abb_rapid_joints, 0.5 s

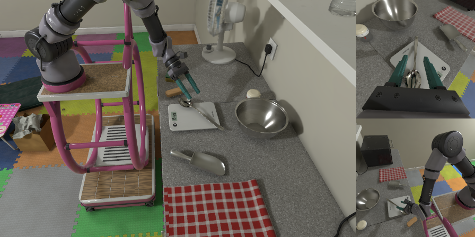R joints -62 47 38 126 84 -78 172, 340 469 112, 59 51 -63, 65 -76 0, 44. Camera 1140 338 762, -71 6 -70, 8 100 0
MoveAbsJ [-61.9,47.0,37.6,126.4,84.1,-77.8,172.0], vmax, fine, tool0;
g_MoveTo 44.0;

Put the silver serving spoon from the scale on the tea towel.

MoveAbsJ [-62.2,47.5,37.3,125.8,84.3,-77.9,172.2], vmax, fine, tool0;
